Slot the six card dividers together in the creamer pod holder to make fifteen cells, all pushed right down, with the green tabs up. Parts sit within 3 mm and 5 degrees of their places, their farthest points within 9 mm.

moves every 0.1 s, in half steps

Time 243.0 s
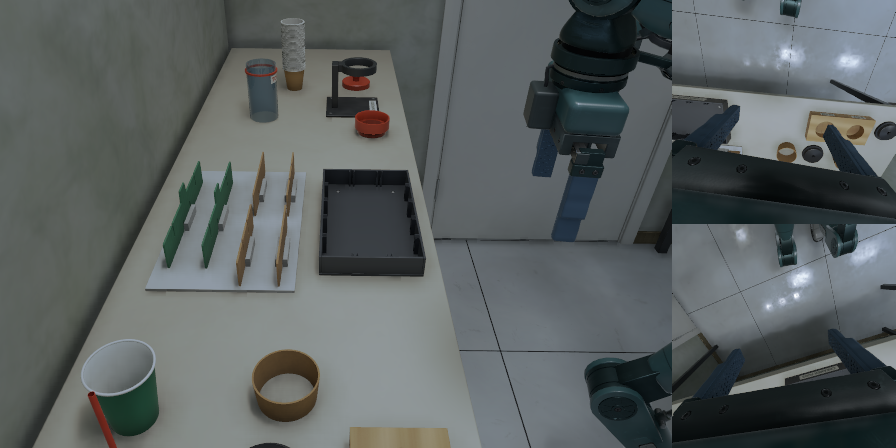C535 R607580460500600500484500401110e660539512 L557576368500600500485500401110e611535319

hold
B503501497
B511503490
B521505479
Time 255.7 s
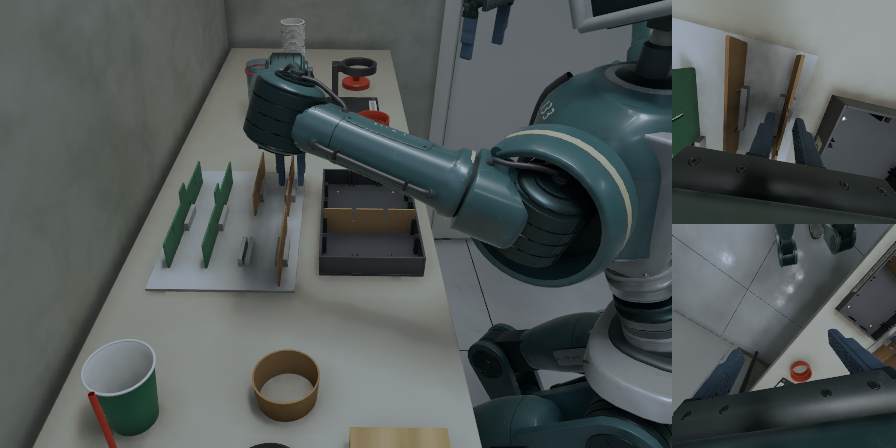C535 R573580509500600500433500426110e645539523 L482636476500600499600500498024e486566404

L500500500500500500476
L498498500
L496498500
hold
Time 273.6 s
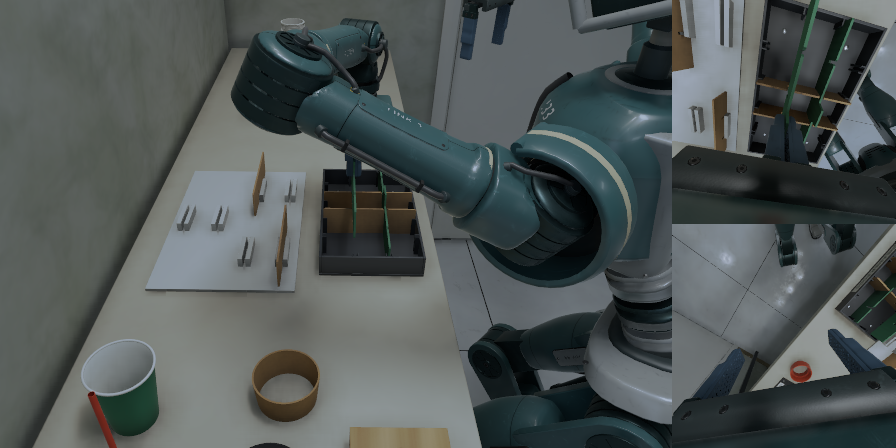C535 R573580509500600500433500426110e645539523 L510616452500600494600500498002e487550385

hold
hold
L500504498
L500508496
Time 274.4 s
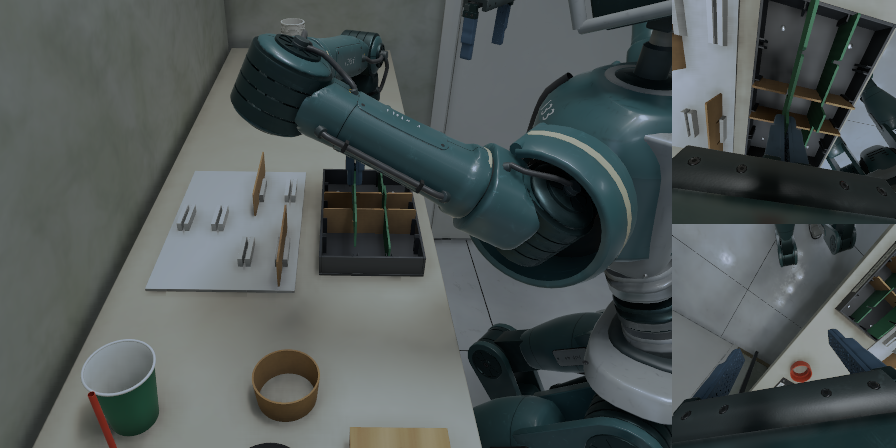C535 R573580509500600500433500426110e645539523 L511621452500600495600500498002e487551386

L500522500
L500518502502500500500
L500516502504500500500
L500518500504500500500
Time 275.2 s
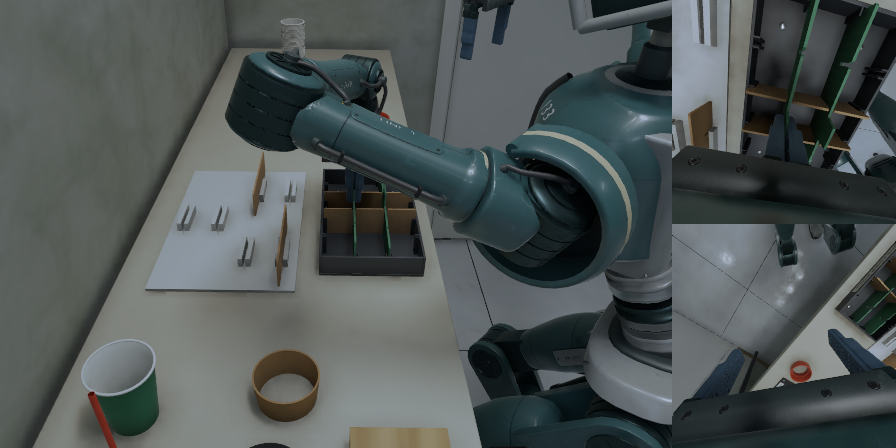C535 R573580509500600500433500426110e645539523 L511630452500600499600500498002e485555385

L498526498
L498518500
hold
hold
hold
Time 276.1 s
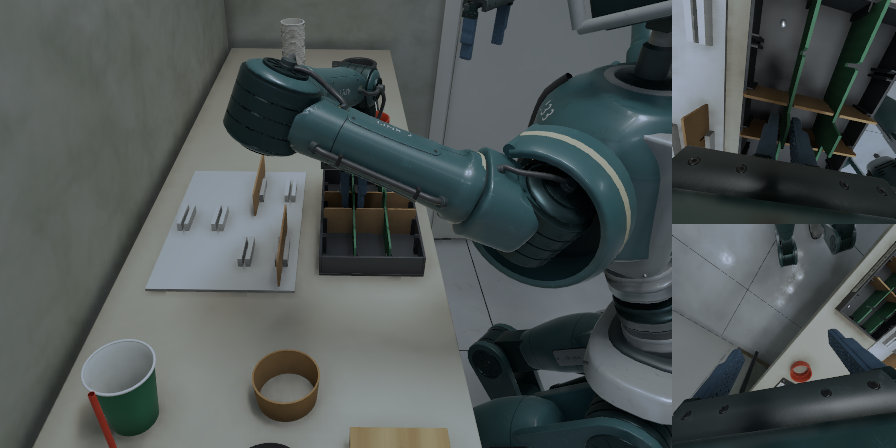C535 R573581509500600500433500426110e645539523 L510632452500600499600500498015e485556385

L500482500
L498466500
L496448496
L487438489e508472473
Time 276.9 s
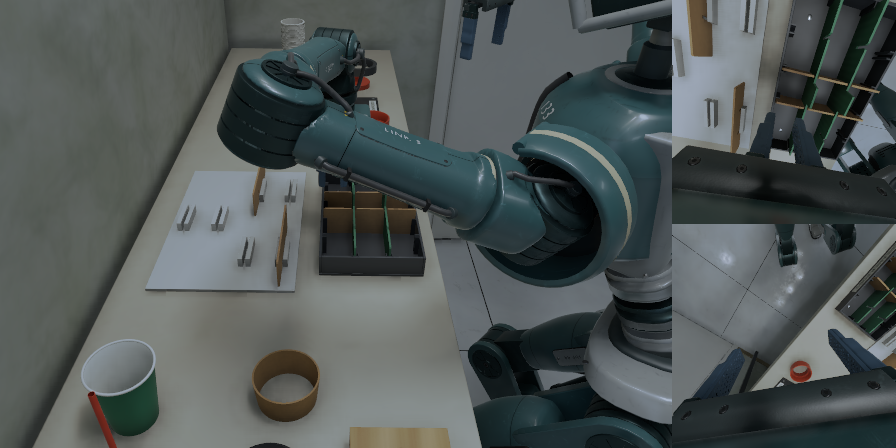C535 R573580509500600500433500426110e645539523 L499616443500600500600500498024e485553370

L420502437
L424512440e504524434
L439540452
L458564468500500502500
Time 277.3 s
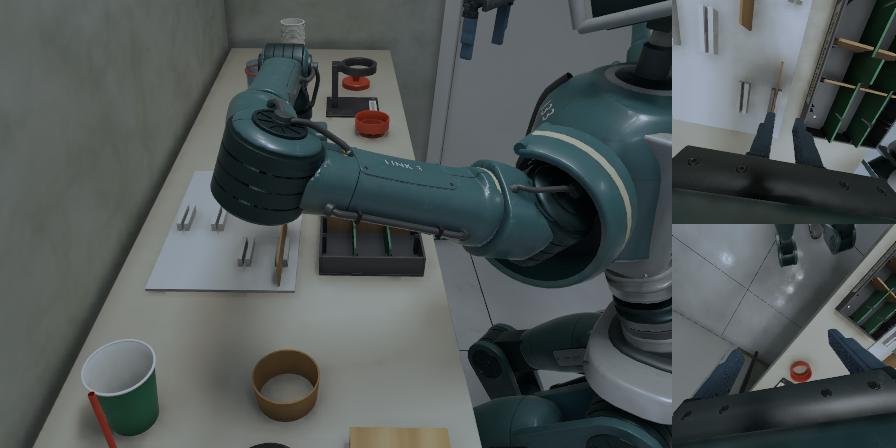C535 R573581509500600500433500426110e645539523 L485618432500600500600500498024e485559357

L477570483
L492562492
L498548498
L500538500
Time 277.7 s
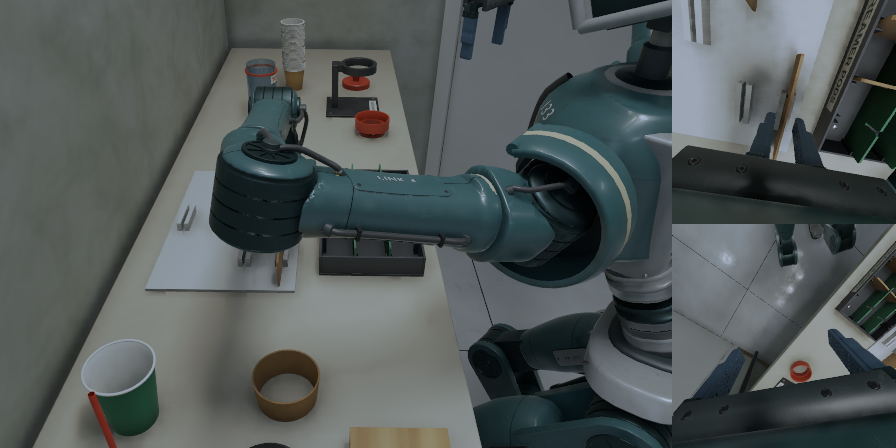C535 R573580509500600500433500426110e645539523 L481633429500600499600500498024e484565355

L500520500
hold
hold
hold
hold
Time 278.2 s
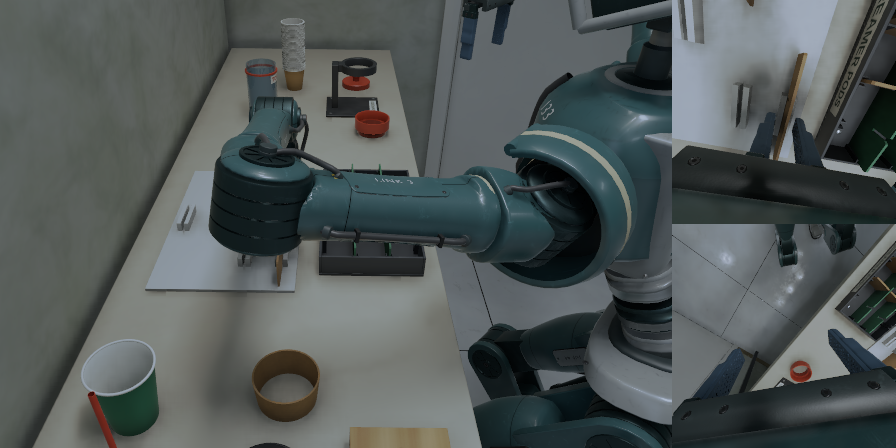C535 R573580509500600500433500426110e645539523 L481636429500600499600500498024e484566356

L500500500500500500476
hold
hold
hold
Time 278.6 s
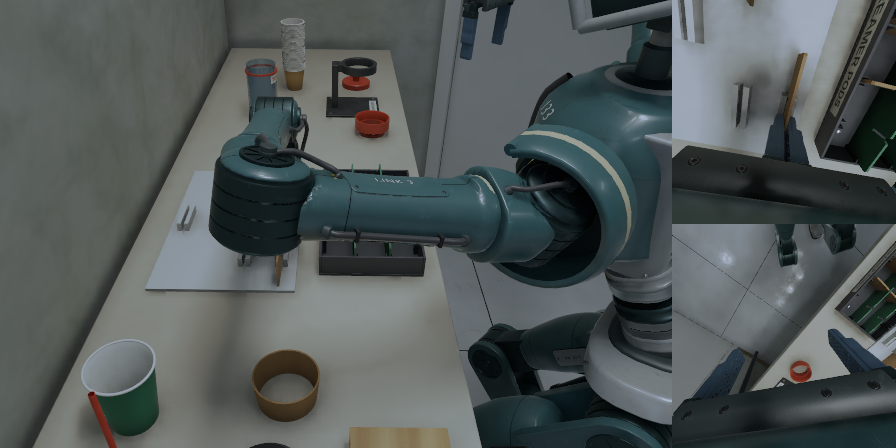C535 R573580509500600500433500426110e645539523 L481636429500600499600500498003e484566356

hold
hold
L500492500
L500476500
L504458502500488500500e506478498
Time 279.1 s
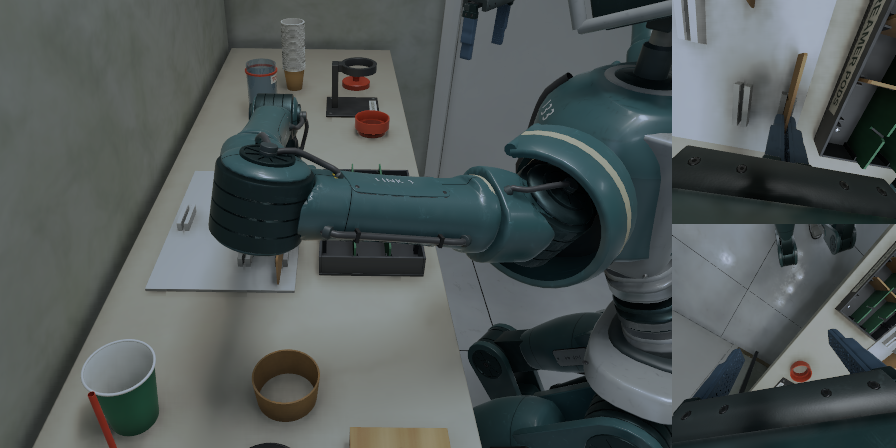C535 R573580509500600500433500426110e645539523 L481633429500600500600500498002e484565355

L510448501498470500500
L520448501496454500500
L532456502496446500500
L540470504498444498500
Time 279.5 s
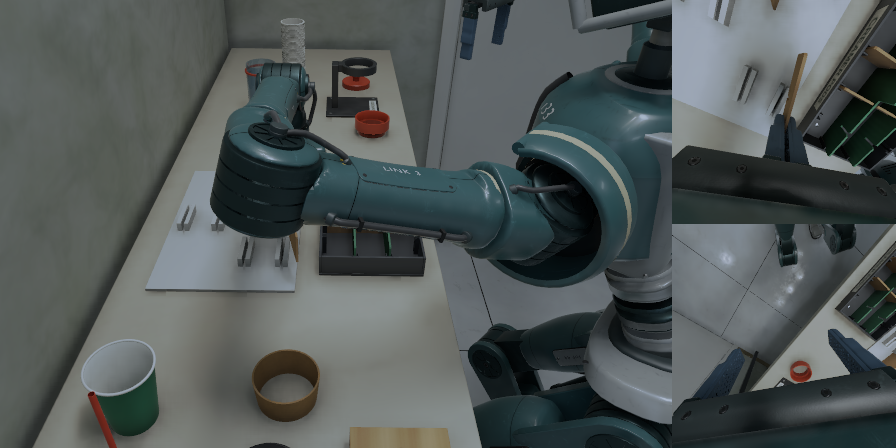C535 R573580509500600500433500426110e645539523 L485623429500600498596501527002e485560356

L544482503498442498500
L546490505498442498500
L548494505496442498500e505476514
L546498505498442498500
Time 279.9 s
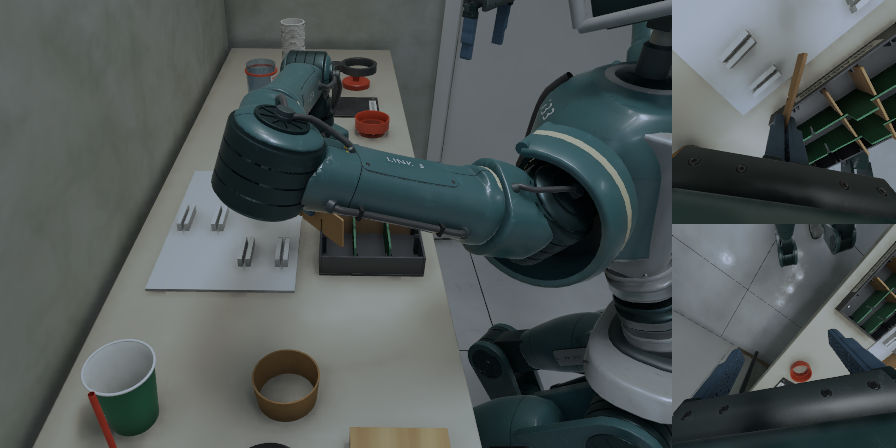C535 R573580509500600500433500426110e645539523 L495620430502600496577501564002e486556358

L546500503498442498500
L548502503498442496500
L550500505498442496500
L551500507500442496500
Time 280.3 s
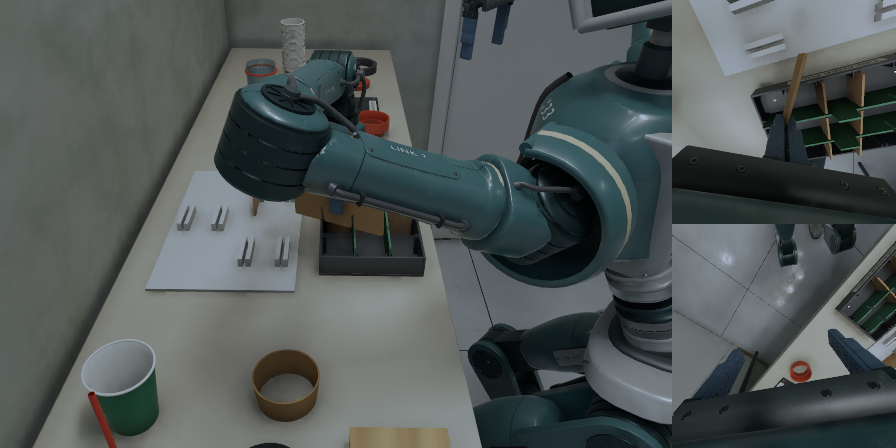C535 R573580509500600500433500426110e645539523 L505620431505600496544501590002e487553361

L553502507500442498500e507478512
L550504505500448498500
L544504505500458498500
L530506502500472498500
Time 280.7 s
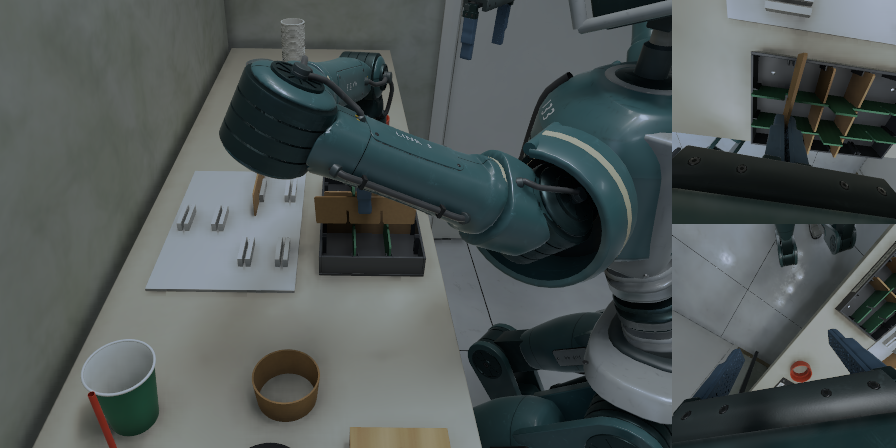C535 R573580509500600500433500426110e645539523 L515621432508600499508501600002e488549363

L514504501500486498500
hold
hold
hold
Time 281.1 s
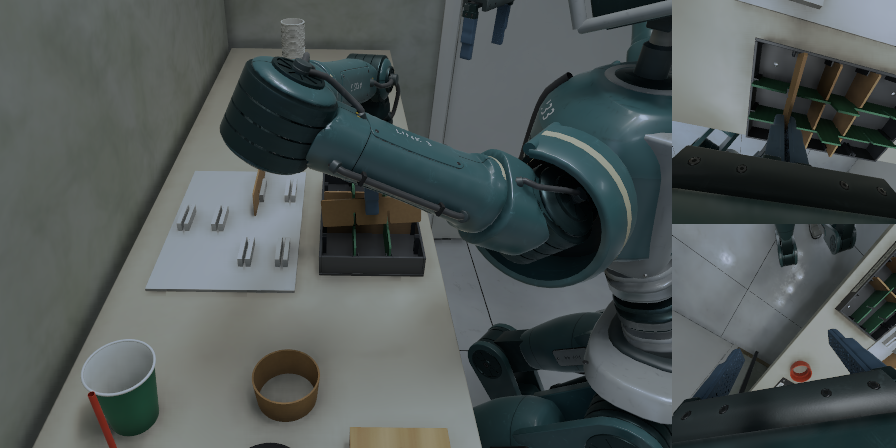C535 R573580509500600500433500426110e645539523 L517621432509600499502501600002e488549364

L500502500
L500504500
L500512500
L500520500
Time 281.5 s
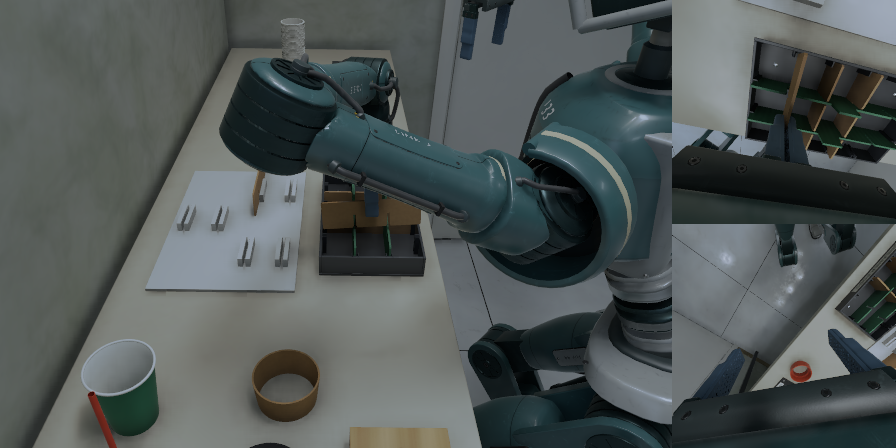C535 R573580509500600500433500426110e645539523 L517623432509600499502501600002e488549364

L500524500
L500524500
L498520500502500502500
L496516500502500504500
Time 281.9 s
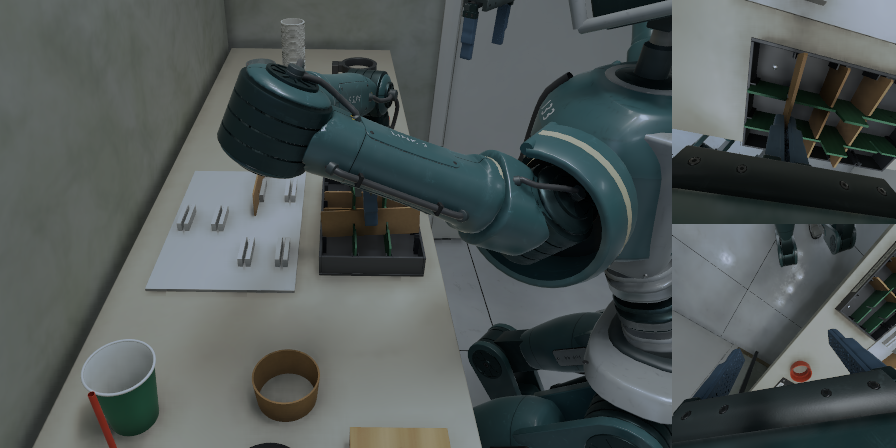C535 R573580509500600500433500426110e645539523 L517627432508600499502501600002e487551365

L498516500500500506500
L498518500500500508500
L500526500500500508500
L500534500501500510500
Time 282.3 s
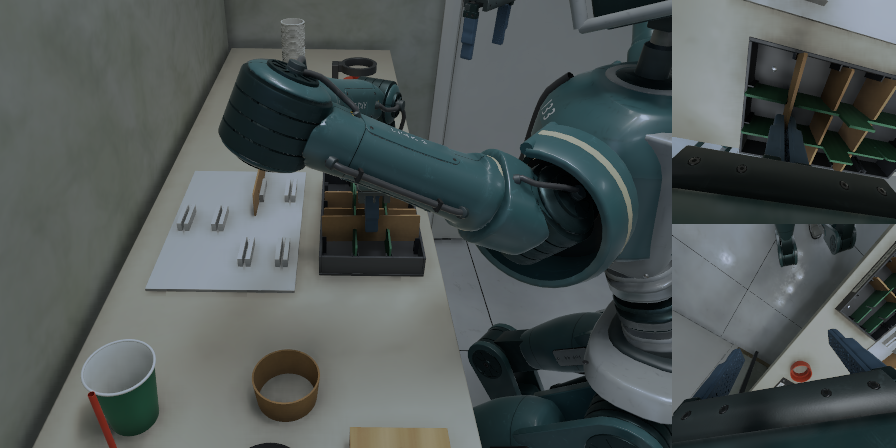C535 R573580509500600500433500426110e645539523 L517630432502600500502500600002e487551367

L500538500
L500536500e497504520
L498526500
L498518500
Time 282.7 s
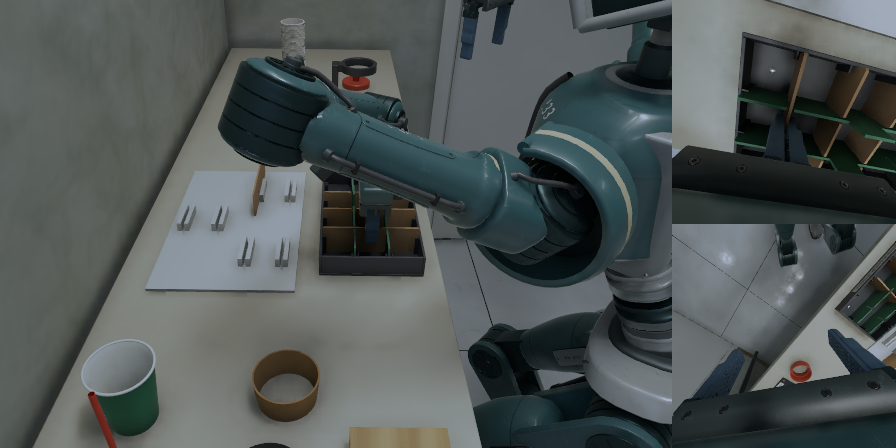C535 R573580509500600500433500426110e645539523 L518636432501600500502500600002e486551370

L498512500
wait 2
L498508500500500500513
L498502500
hold
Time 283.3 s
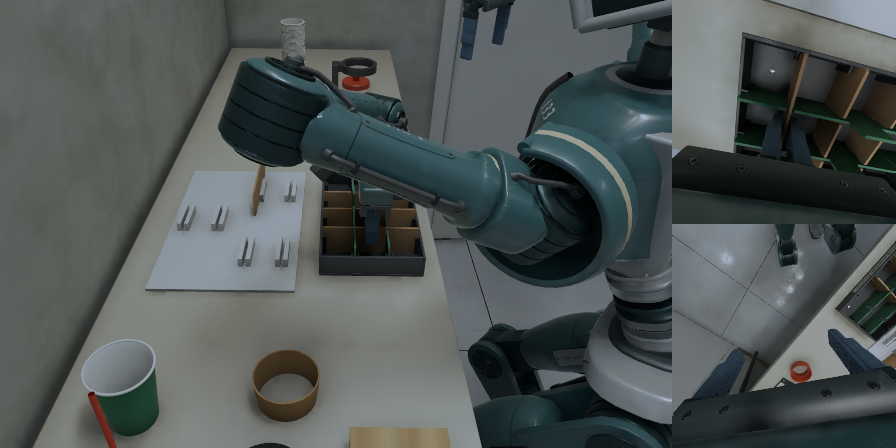C535 R573581509500600500433500426110e645539523 L517636432501600500502500600013e486551370

L500496500500500500511
L500482500
L498466502500502500500
L490450509500510500500
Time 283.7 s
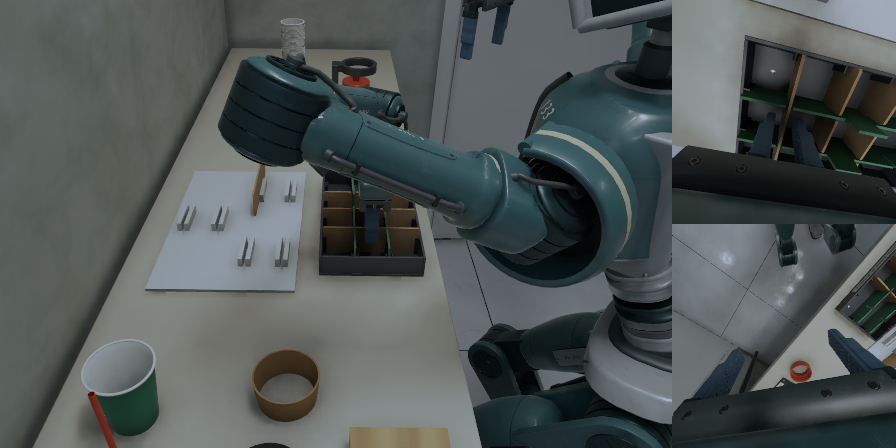C535 R573580509500600500433500426110e645539523 L517632432501600500502500600024e487550369

L479442519500520500500
L458454537500536500500
L441470554500548500500
L433486560500556500500e494508536
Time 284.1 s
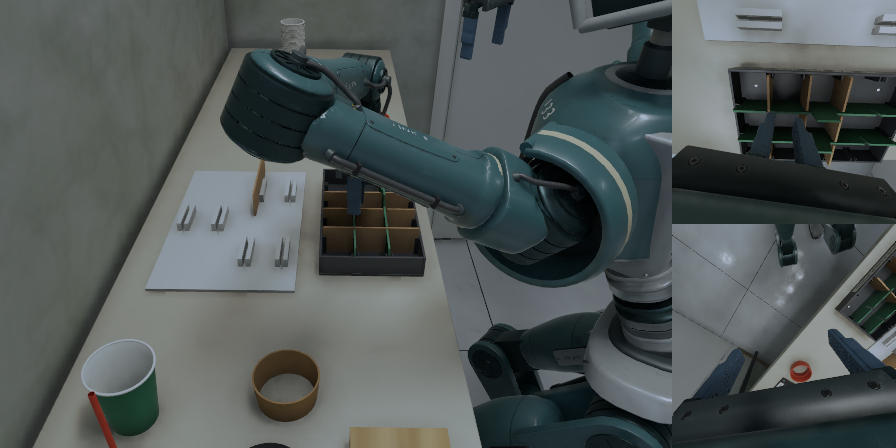C535 R573580509500600500433500426110e645539523 L509623439501600500526500597024e487549370

L433496558500558500500e492512539
L437502554500558500500e492516541
L439502554500558500500
L439502554500558502500
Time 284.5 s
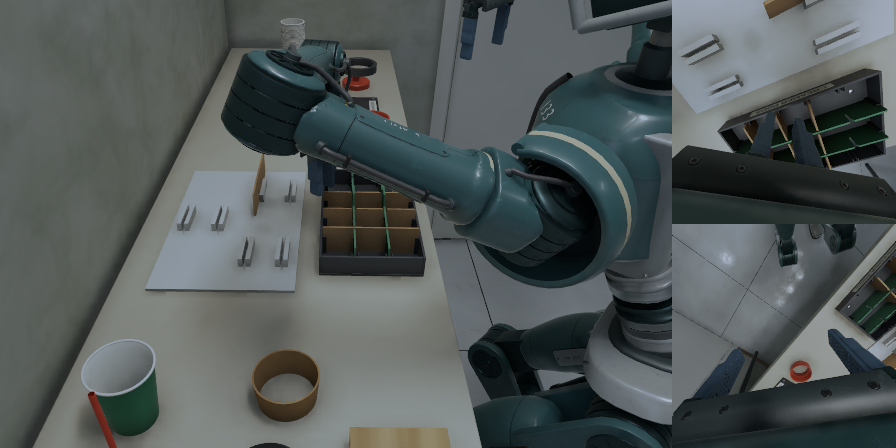C535 R573580509500600500433500426110e645539523 L496623451501600499563500578024e486553379

L441500552502558502500
L441500552502558500500
L439500554500558500500
L437502556500556500500
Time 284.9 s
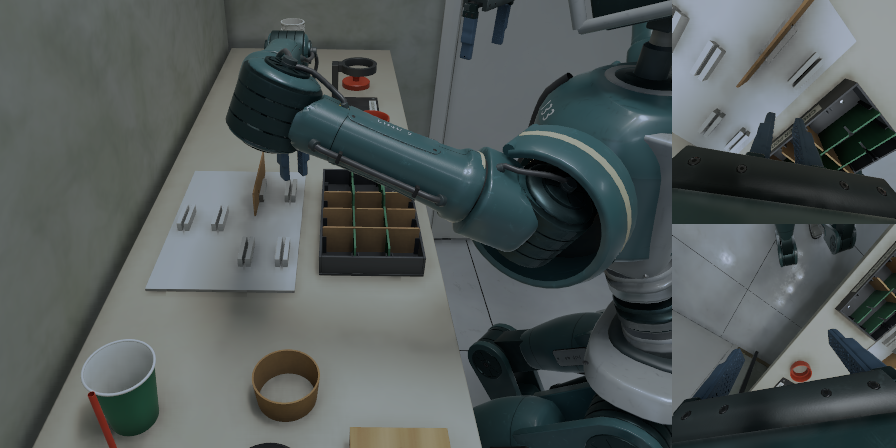C535 R573580509500600500433500426110e645539523 L483623462501600499589500545024e485557389

L435504558502556502500
L433516556502556502500
L439532554502552502500
L458546537500536500500
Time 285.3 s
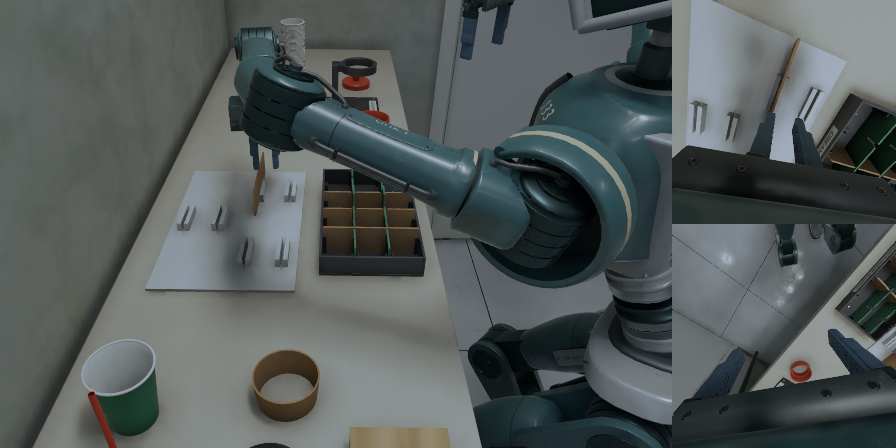C535 R573580509500600500433500426110e645539523 L471625473500600499599500511024e486564402

L477550519500520502500
L490546507502508502500e499518510
L498536502e498508504
L500520500e498506500
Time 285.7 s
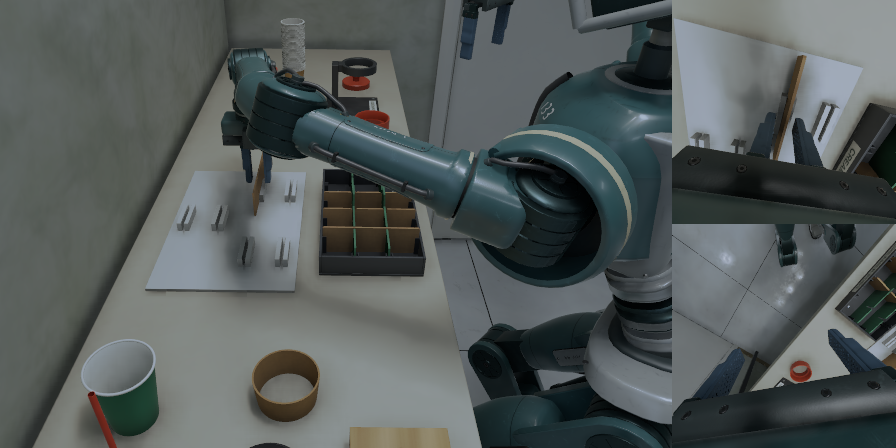C535 R573580509500600500433500426110e645539523 L466635477500600499600500498024e487569406

L500508500
L500500500500500500500
hold
L500500500500500500476
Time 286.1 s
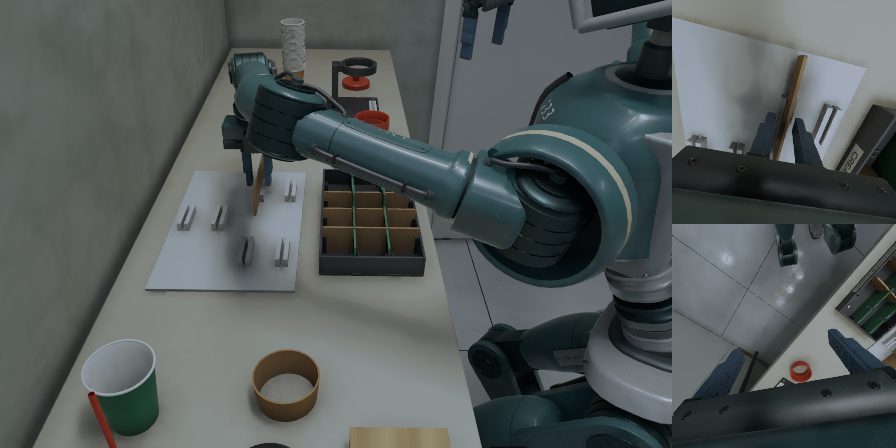C535 R573580509500600500433500426110e645539523 L466636477500600499600500498024e487570406

hold
hold
hold
hold
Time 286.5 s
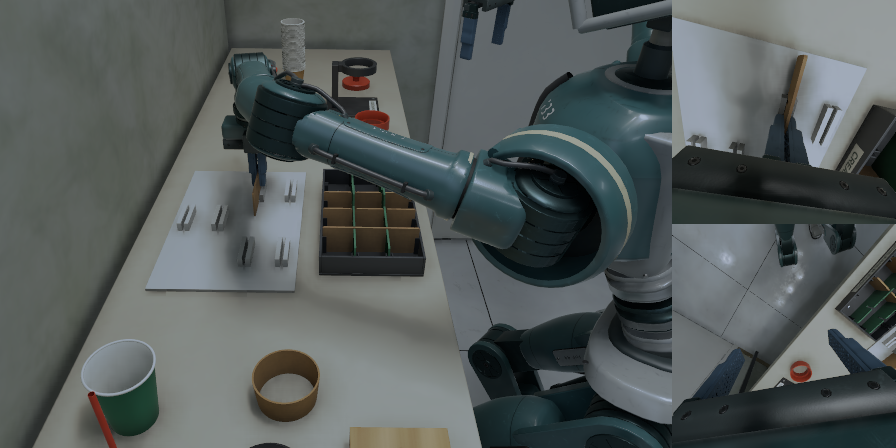C535 R573580509500600500433500426110e645539523 L466636477500600499600500498002e487570406

hold
L500496500
L500482500
L502464500500498500500
L512446499498482500500
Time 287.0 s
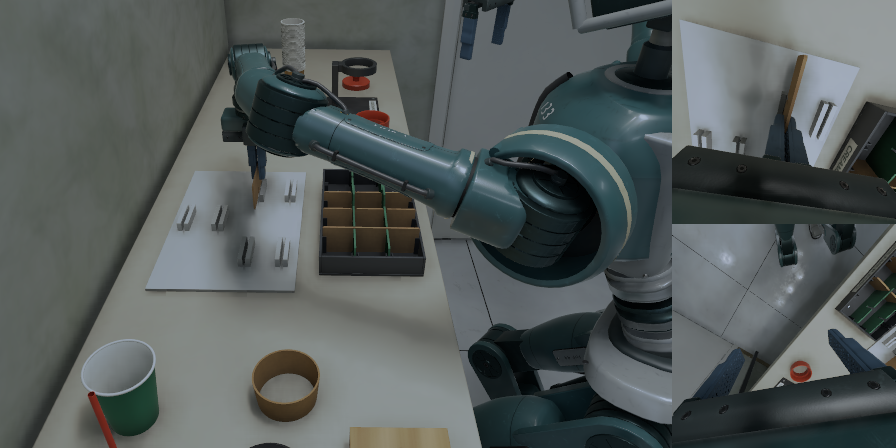C535 R573580509500600500433500426110e645539523 L467631476500600499600500500002e487568406

L524438499498462500500
L544446497496450500500
L560462494496444498500
L568480494496440498500
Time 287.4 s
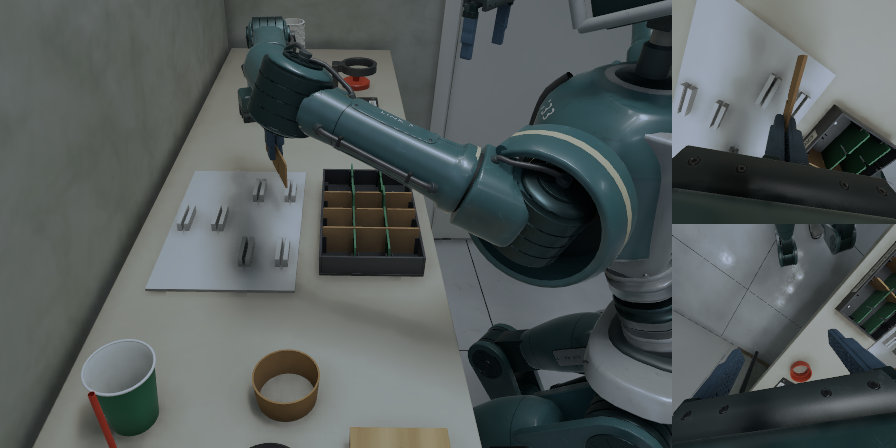C535 R573580509500600500433500426110e645539523 L477621476501600497593501536002e488561404

L568492494498438498500
L566500494498440498500e508474494
L566500494498440498500
L568500494496440496500
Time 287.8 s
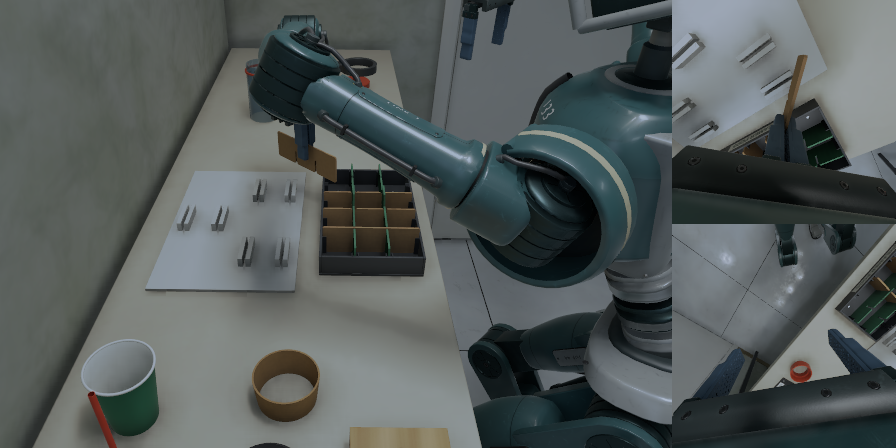C535 R573580509500600500433500426110e645539523 L491621474503600496569501573002e490555403

L568502494498438496500
L568500496498438496500
L570500494498440496500
L574502496498442496500
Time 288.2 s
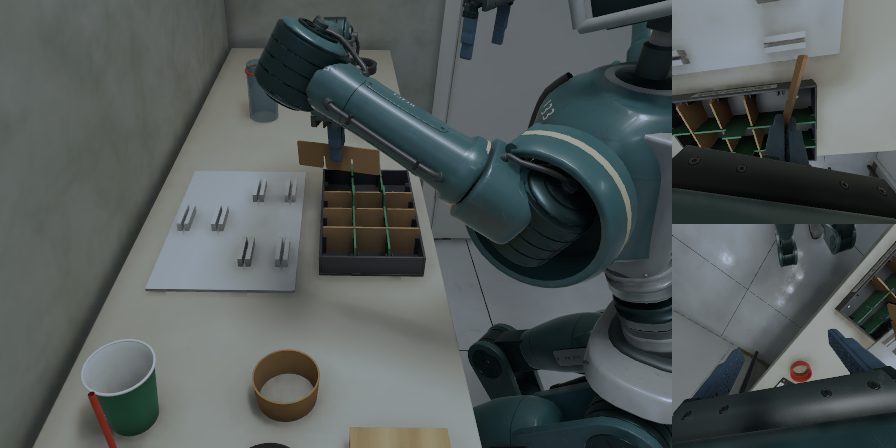C535 R573580509500600500433500426110e645539523 L506621473507600497531501595002e491551402

L574504494500444498500
L562504496500456498500
L544504497500470498500
L522504499500484498500
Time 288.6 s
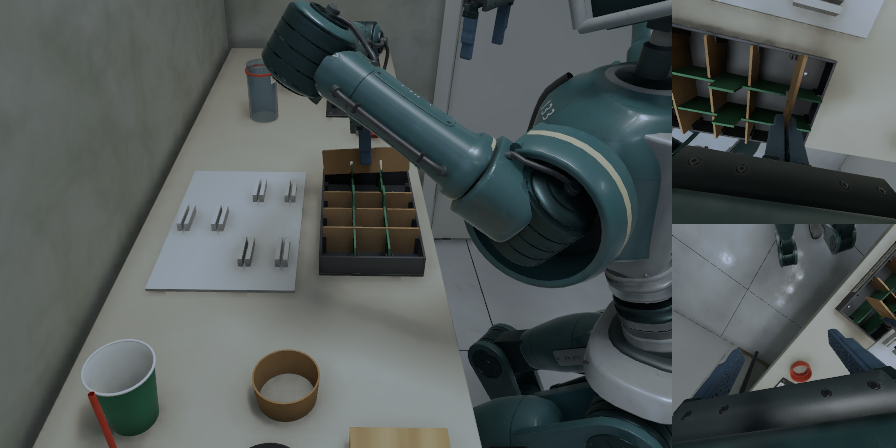C535 R573580509500600500433500426110e645539523 L517622472508600499503501600002e494547403

L508502500
hold
hold
L498502500
L498506498
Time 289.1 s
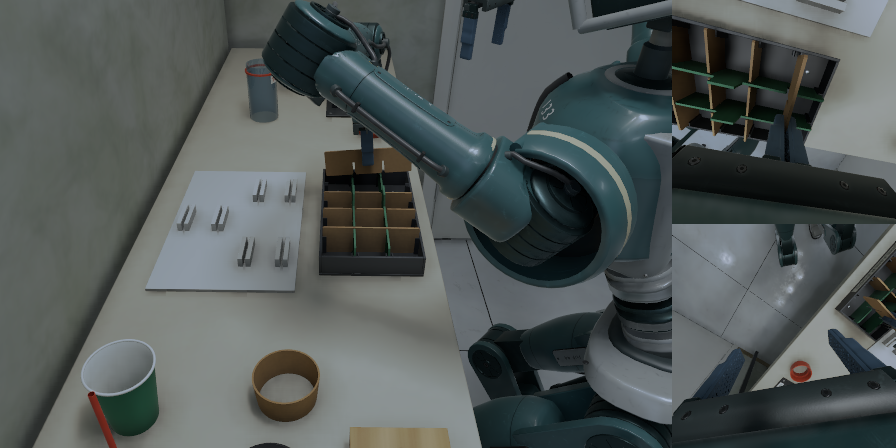C535 R573580509500600500433500426110e645539523 L518622472509600499502501600002e494547403

L498514498
L500520500
L500524500
L500524500
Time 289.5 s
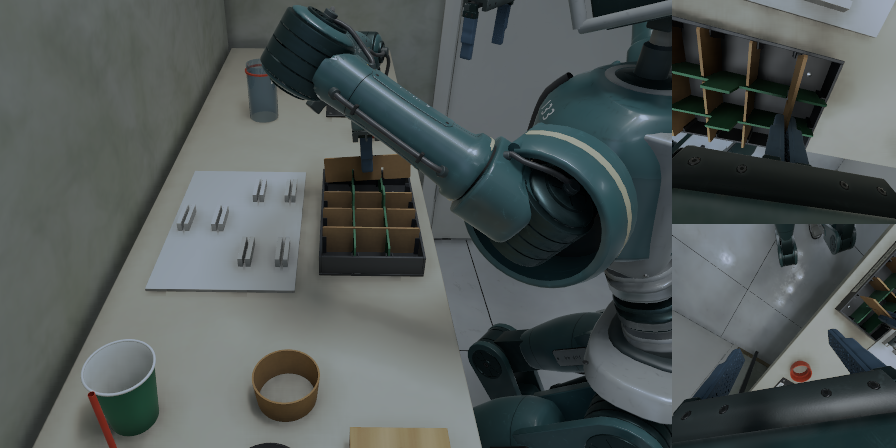C535 R573580509500600500433500426110e645539523 L517626472508600499502500600002e493549404

L498520500500500502500
L496516500500500504500
L496516500500500506500
L498518500500500508500e509492510
